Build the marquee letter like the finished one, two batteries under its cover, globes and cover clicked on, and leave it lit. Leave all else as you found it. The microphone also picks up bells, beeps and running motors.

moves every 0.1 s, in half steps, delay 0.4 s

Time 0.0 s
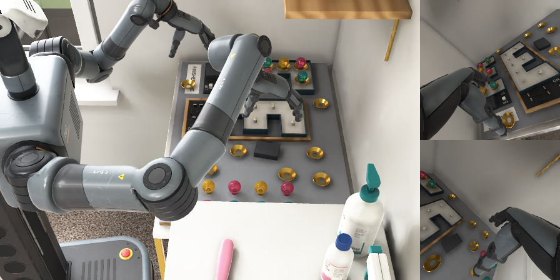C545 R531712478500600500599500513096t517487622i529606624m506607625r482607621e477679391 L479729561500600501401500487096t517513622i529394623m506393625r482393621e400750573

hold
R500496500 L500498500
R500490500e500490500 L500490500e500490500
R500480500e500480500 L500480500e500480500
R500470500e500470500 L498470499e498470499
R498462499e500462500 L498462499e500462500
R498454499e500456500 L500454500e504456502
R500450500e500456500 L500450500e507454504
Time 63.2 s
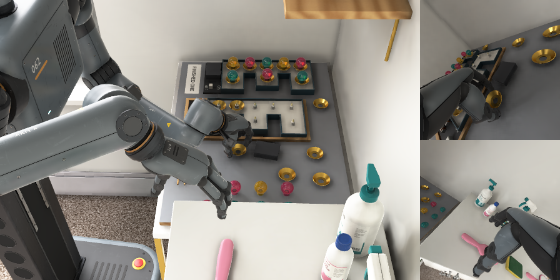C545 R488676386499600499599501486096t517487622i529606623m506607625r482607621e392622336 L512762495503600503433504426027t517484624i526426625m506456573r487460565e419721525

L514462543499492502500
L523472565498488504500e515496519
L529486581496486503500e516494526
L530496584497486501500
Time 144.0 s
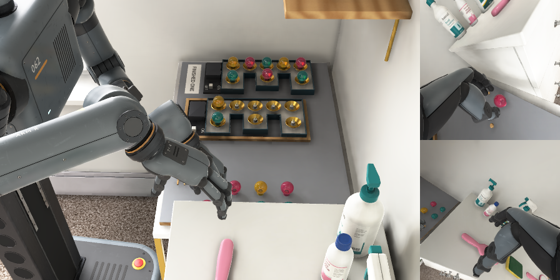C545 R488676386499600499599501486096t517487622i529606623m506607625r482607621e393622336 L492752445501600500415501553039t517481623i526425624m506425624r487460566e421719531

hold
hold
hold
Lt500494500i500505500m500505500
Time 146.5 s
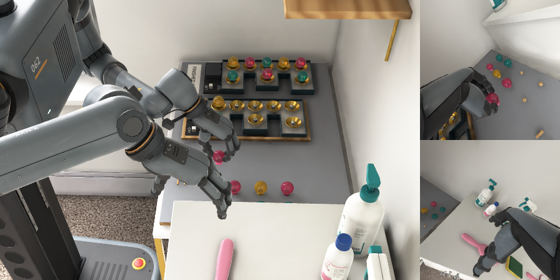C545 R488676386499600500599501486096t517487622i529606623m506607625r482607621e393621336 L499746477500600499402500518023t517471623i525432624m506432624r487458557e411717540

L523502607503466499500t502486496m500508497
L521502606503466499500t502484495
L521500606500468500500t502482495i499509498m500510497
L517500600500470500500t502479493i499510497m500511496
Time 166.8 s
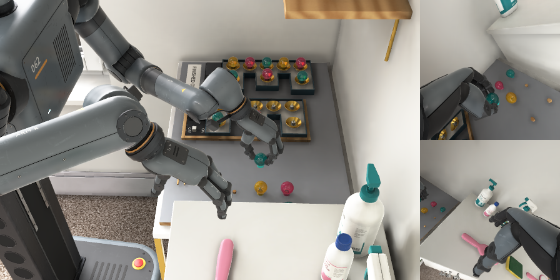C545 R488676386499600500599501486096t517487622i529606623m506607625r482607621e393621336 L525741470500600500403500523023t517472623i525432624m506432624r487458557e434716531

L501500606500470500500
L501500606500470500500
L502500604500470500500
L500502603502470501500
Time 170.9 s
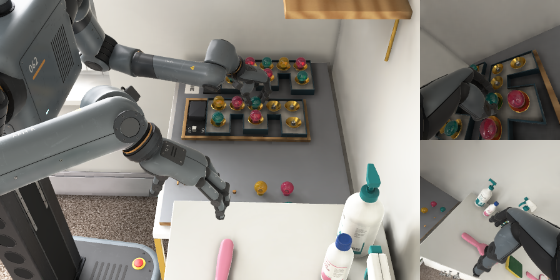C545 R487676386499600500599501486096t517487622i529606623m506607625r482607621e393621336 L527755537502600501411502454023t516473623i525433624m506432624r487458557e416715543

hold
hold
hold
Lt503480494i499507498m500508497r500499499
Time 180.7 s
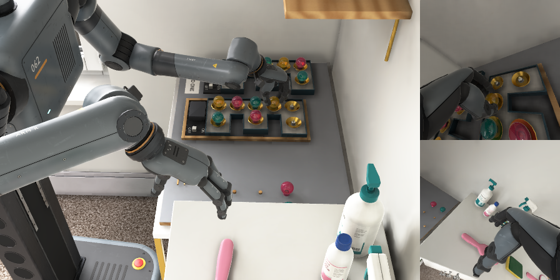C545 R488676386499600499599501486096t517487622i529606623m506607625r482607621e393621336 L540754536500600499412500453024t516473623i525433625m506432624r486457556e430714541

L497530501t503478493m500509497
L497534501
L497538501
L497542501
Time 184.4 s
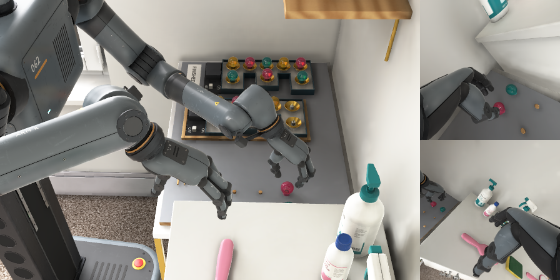C545 R488676386499600499599501486096t517487622i529606623m506607625r482607621e393621336 L543747452501600501410501544039t516481623i526426625m506426624r487460567e451710521

hold
hold
hold
hold
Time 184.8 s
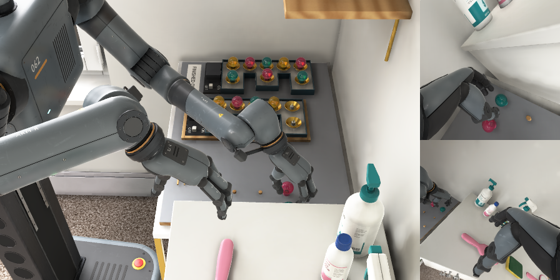C545 R488676386499600499599501486096t517487622i529606623m506607625r482607621e393621336 L543752444501600500415501553039t516481623i526426625m506426624r487460567e454708515

L497514492499500502500t500504500i500497500m500496500e504498500
L495528484e509494500
L496530489499500502500i500497500e508494502
L500526496e507494504
L500518500
hold
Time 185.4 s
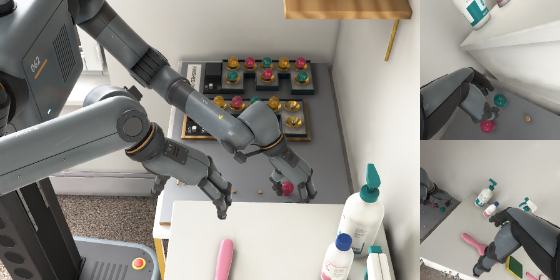C545 R488676386499600499599501486096t517487622i529606623m506607625r482607621e393621336 L543753443501600500415501553040t516481623i526425625m506425624r487460567e454708515

hold
hold
Lt500494500i499506500m500505500
Lt500488501i499511500m500510501
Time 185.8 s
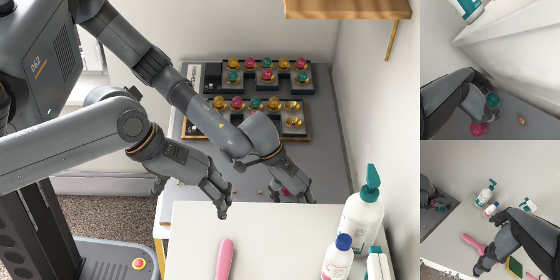C545 R488676386499600499599501486096t517487622i529606623m506607625r482607621e393621336 L543759442500600500415500553046t516485623i526422625m506422624r487460567e456707515

Lt500488501i499512500m500511501
Lt501499500i500501500m500501500
Lt501492498i500505499m500504498r500500499
Lt502483495i499509498m500507497r500500497
Lt502476493i499514497m500512496
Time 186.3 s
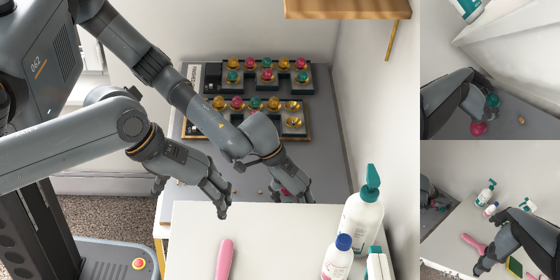C545 R488676386499600499599501486096t517487622i529606623m506607625r482607621e393621336 L543759442500600500415500553036t516480623i526427625m506426624r487460567e456707515

Lr500500497
L499490502i499513496r500500497
L499474502m500510497r500500497
L503456513500498500500r500500497
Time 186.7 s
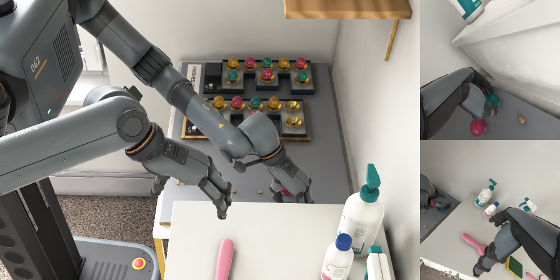C545 R488676386499600499599501486096t517487622i529606623m506607625r482607621e393621336 L542759442500600500415500553025t517473623i525432625m506432624r487460566e456707515

L505444530500494500500t504478493r500500497
L508448555500488500500
L512468580500482500500r500499498
L514486597499480502500
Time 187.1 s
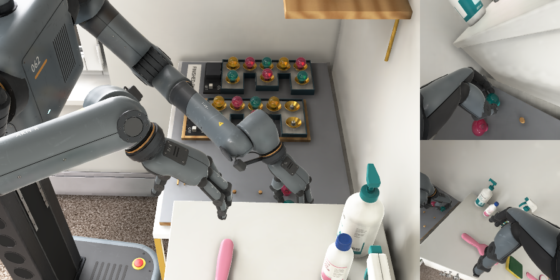C545 R488676386499600499599501486096t517487622i529606623m506607625r482607621e393621336 L542757442500600499415501553023t516473623i525433625m506433624r487460562e456707516

L515496604499480502500
L517500605500482500500r500499499
L518502603502482501500
L518500603502480501500
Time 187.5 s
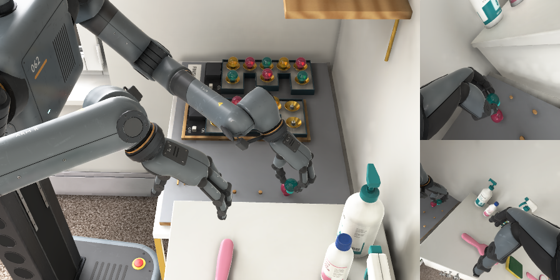C545 R488676386499600500599501486096t517487622i529606623m506607625r482607621e393621336 L544746453501600499411501546023t516473623i525434625m506433624r487459559e455707523

L516500602500480500500e483494543
L515502604500480500500e483492543
L515502604500480500500
L515500599502480501500
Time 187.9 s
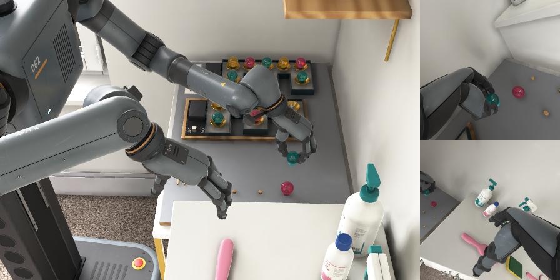C545 R488676386499600500599501486096t517487622i529606623m506607625r482607621e393621336 L548746476500600499405500532023t516473623i525434625m506433624r487458557e450708533

L514502592502482501500
L513502582500484500500
L512504571500486500500
L508506555503490499500
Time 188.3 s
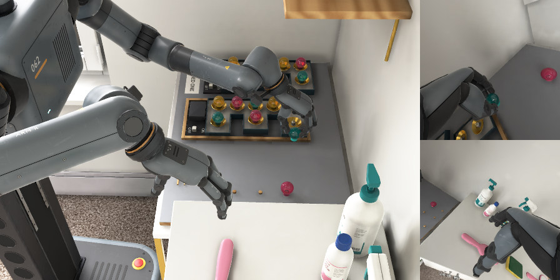C545 R488676386499600500599501486096t517487622i529606623m506607625r482607621e393621336 L551746498500600499402500518023t516473623i525434625m506433624r487458557e446706542

L505510536
L503510521500498500500
hold
hold
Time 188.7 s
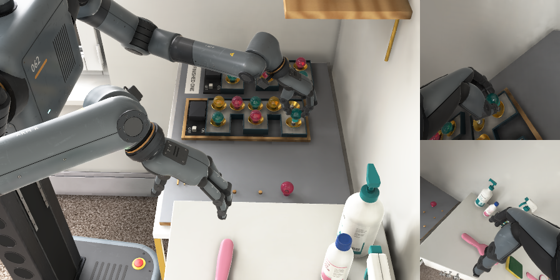C545 R488676386499600499599501486096t517487622i529606623m506607625r482607621e393621336 L554746516500600499400500505023t516473623i525434625m506433624r487458557e445705547

L500500500
hold
hold
hold
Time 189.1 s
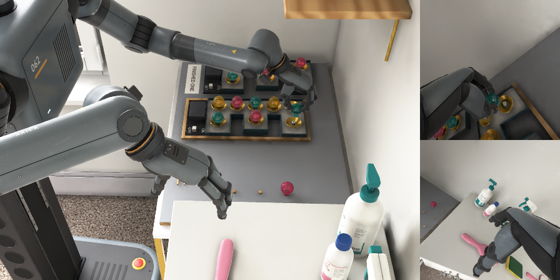C545 R488676386499600499599501486096t517487622i529606623m506607625r482607621e393621336 L555748522500600500400500503023t516473623i525434625m506433624r487458557e444704548

L498500495
L496500491
L495502488t505478493r500499499
L496504489
L496504491
L496506494
L498508495
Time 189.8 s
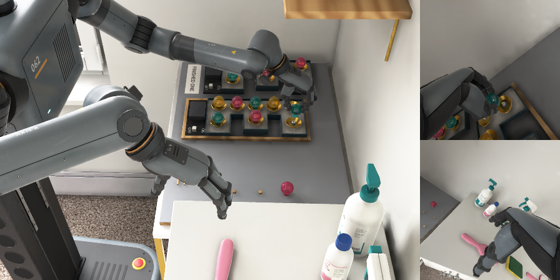C545 R488676386499600499599501486096t517487622i529606623m506607625r482607621e393621336 L555748521500600500400500503023t516473623i525434625m506433624r487458557e444705548

L497510496
L499512497
L500512500
L500510500
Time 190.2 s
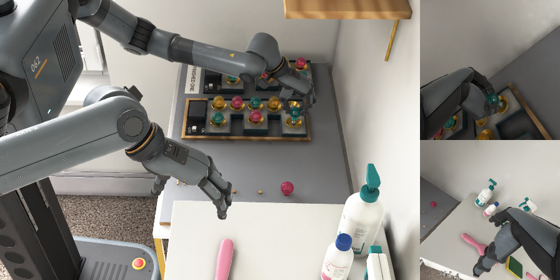C545 R488676386499600499599501486096t517487622i529606623m506607625r482607621e393621336 L554749519500600500400500503023t518473623i525434625m506434624r486457556e444705547

L500510500
L500512500
L500512500
L500512500
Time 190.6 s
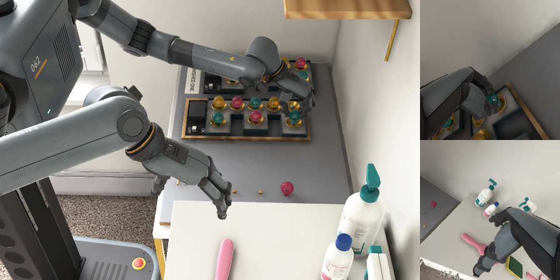C545 R488676386499600499599501486096t517487622i529606623m506607625r482607621e393621336 L554752518500600500400500503023t518473623i525434625m506434624r486457556e443706546

L500512500
L500516500t502477493
L500520500
L500524500
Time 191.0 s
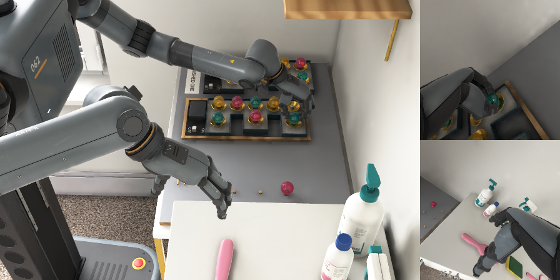C545 R488676386499600499599501486096t517487622i529606623m506607625r482607621e393621336 L554754519500600500400500503023t518473623i525434625m506434624r486457556e443706546

L500528500
L500532500
L499538502
L499540502
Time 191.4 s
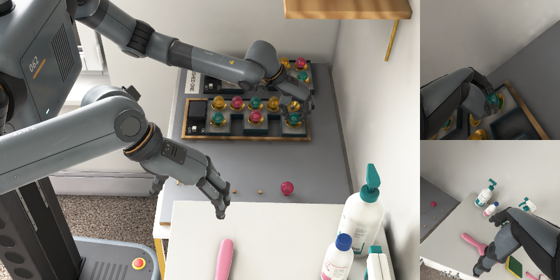C545 R487676386499600500599501486096t517487622i529606623m506607625r482607621e393621336 L554754518501600500400501503023t517473623i525434624m506434624r486457556e443706545

L506506501499500502500
hold
L506508501500500500500
Li499508498m500506498
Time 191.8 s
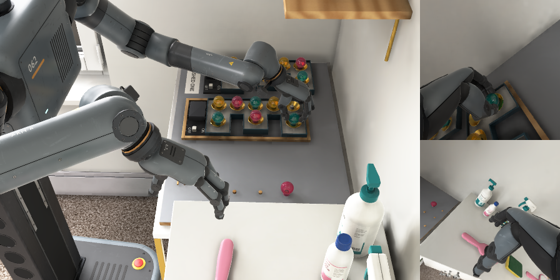C545 R487676386499600500599500486096t517487622i529606623m506607625r482607621e393621336 L554755518502600500400502503023t517474623i525435624m506434623r486457556e443706545

hold
L504508500
Lt502481495i499507498m500505498
Lt500494499i500502500m500502500
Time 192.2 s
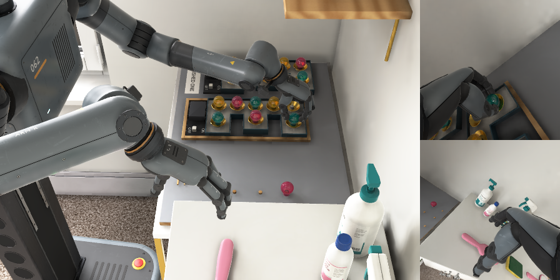C545 R488676386499600499599501486096t517487622i529606623m506607625r482607621e393621336 L554754518501600500400501503023t517475624i525436624m506436623r486457556e443706545

L504506500t500501500i500499500m500499500
L504504500t500501500i500498500
Lt500501500i500498500m500498500
L502498501t500501500i500497500m500497500
L500492500t501503500i501494500m500494500r500501502
L498482495t501504499i501493500m500493500r500501505
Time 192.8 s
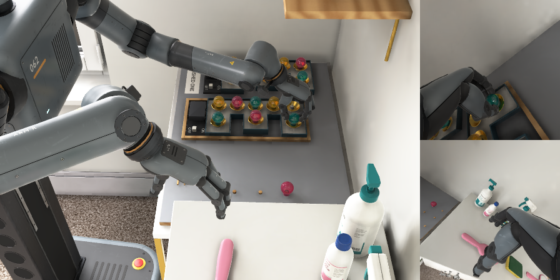C545 R488676386499600499599501486096t517487622i529606623m506607625r482607621e393621336 L554754518501600500400501503024t516476624i525435624m506435624r486457556e443706545

L495474482500504500500t500503500m500494501r500501505
R500500500 L491476460500510500500t500501500r500501505
L489482437500518500500t500499500r500501505
L486490417500522500500i500499500r500501505
